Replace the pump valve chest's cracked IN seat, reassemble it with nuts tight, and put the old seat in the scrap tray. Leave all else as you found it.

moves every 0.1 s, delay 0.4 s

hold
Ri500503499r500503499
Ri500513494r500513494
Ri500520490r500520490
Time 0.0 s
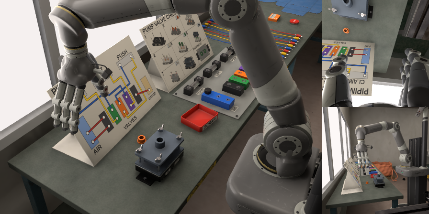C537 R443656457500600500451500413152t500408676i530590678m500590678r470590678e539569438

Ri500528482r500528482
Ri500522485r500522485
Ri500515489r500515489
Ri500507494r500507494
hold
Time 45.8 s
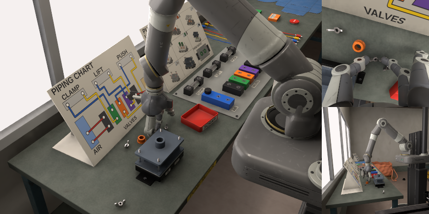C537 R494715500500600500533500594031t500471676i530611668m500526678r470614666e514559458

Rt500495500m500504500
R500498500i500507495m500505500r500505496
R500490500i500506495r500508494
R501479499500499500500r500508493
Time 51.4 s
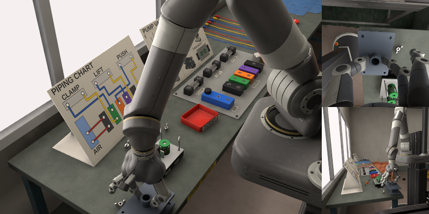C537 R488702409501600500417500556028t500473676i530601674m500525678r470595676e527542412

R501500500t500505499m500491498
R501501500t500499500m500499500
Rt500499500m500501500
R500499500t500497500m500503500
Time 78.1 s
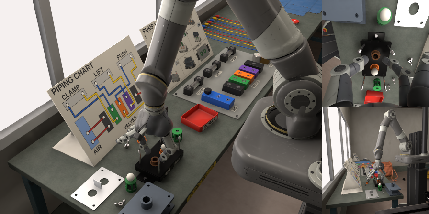C537 R494703457500600500417500556038t500468676i530624657m500530678r470624657e528542442

R499510500
R500512500t500505500m500495500
R501510500t500509500m500492500
R500506500t500504499i500499501m500494498r500498502
Rt500503500i500500499m500497500r500501500
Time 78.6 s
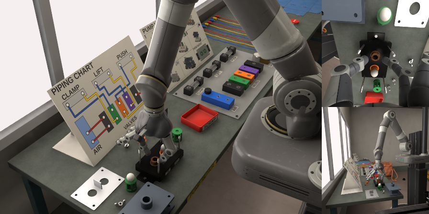C537 R494705457500600500417500556038t500468676i530624657m500530678r470624657e526543443

Rt500506500m500495500
Rt500503499i500500499m500496499r500500501
Rt500506498i500499501m500492497r500494505
Ri500496503m500491497r500493506
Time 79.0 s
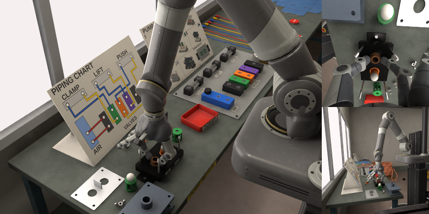C537 R494708457500600500417500556026t500474676i530624658m500523678r470624657e523545444

Rt500506498i500494505m500491497r500489509
R500500500i500493505r500493506
R500494500i500495503r500494504
R500485501i500496502
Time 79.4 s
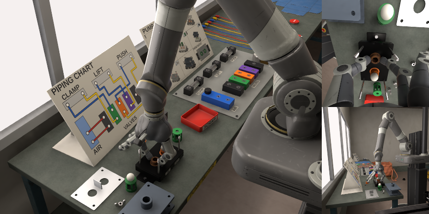C537 R494708457500600500417500556024t500475676i530619662m500522678r470621661e523545444

R503471506i500494504r500496503
R507461514i500492505r500494503
R514459527
R520465540i500497502r500498501
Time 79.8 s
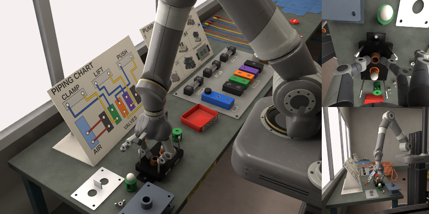C537 R494705457500600500417500556023t500475676i530609669m500522678r470609669e526543443

R525479548i500498501r500496502
R527493552r500494503
R527508553i500499500r500496502
R527521553i500499500r500496502
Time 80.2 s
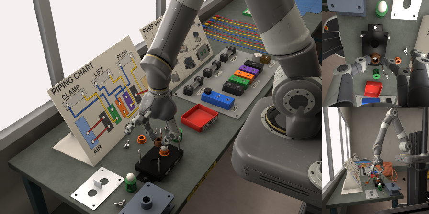C537 R498690465499600500417499556023t500475676i530602673m500522678r470603672e538535443

R526534551
R523543546i500497501r500497501
R517545533
R511542520i500496502r500498501
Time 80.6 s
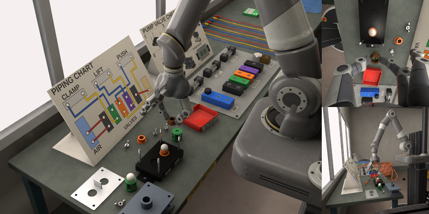C537 R512691491500600499417500556023t500475676i530601674m500522678r470599675e546535457

R505531509
R500519502
R499508499
hold
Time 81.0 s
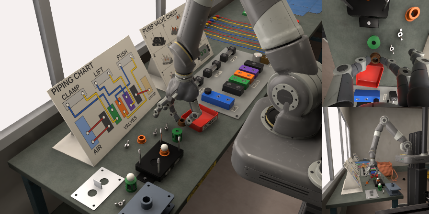C537 R520710506500600499417501556023t500475676i530598675m500522678r470596676e540549477

hold
hold
R499501500t500505499i500499500m500494498
Rt500502500m500498500
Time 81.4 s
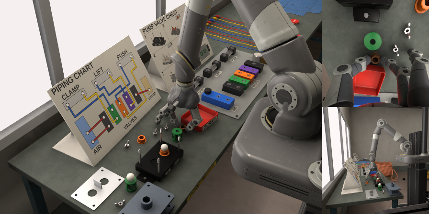C537 R520715506500600500417500556023t500475676i530596676m500522678r470595676e538552480

R500501500t500499500i500501500m500501500
R500499500t500498500i500501500m500502500
R500492500t500496500m500503500
R499483500500499500500t500495500m500504500
R495475498500494500500i500505497m500504500r500505497
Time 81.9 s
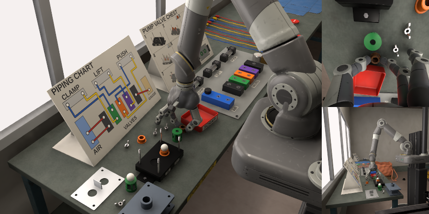C537 R520715506500600500417500556024t500475676i530595676m500523678r470595676e538552480

R489472495500487500500i500515491m500503500r500516491
R479480491500475499500t500498500i500517490m500503500r500522486
R470491488500465499500i500518488r500519488
R464498487500458500500i500514489r500514489
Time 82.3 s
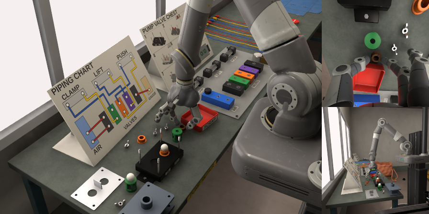C537 R519710506500600500416500555032t500471676i530596676m500526678r470595676e541547476

R462500486499456500500i500511491r500509493
R462500485500455500500i500507494e487508500
R461501485500455500500r500503497
R462506485500457500500i500502498r500501499
